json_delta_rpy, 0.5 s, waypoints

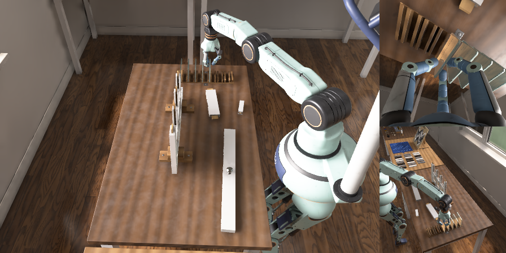R 357 -616 94, 0 1 -100, 100 -1 0, 21, tips 0 -19 147, 16 9 147, -16 10 146. Base. Camera 414 805 1097, 2 -69 -72, -100 -3 0

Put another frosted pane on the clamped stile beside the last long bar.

{"arm": {"position": {"x": 0.0, "y": 0.0, "z": 0.5}, "rotation": {"roll": -0.6, "pitch": 0.5, "yaw": 0.0}, "grip": 0.06, "thumb": {"thumb_x": 0.0, "thumb_y": 7.8, "thumb_z": 0.0}, "index": {"index_x": -6.4, "index_y": -4.0, "index_z": 0.2}, "middle": {"middle_x": 5.4, "middle_y": -3.7, "middle_z": 0.1}}, "base": {"forward": 0.0, "left": 0.4, "turn_left": 0.0}}
